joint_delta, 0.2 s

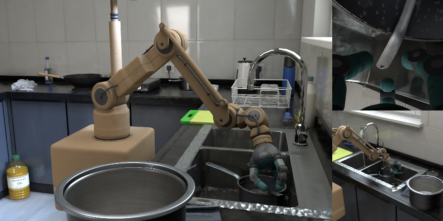R joints 16 55 137 -33 64 -16, 690 -307 127, 28 -60 -75, 96 20 20, 42, tips 0 -32 119, 27 16 119, -27 15 120. Torso joints 17. Camera 652 -1364 569, -26 94 -21, 96 27 -2

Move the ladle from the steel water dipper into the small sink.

R507517498504505494501t500500500i500500500m500500500
